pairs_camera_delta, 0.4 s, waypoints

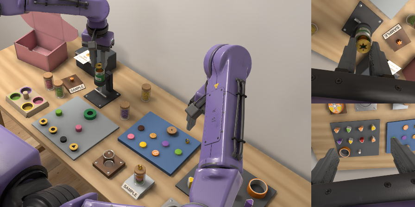R 129 72 918, -7 72 69, -82 -44 38, 94. L -192 -138 1325, -6 73 69, -96 -22 15, 26. Base. Camera 983, 7 -72 -69

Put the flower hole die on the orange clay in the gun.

R: position x=+0 y=+0 z=+0 | L: position x=-1 y=+12 z=+11 rotation rx=+0.3 ry=-0.2 rz=+0.2 grip=-2 | base forward=+1 left=+0 turn_left=+0.0
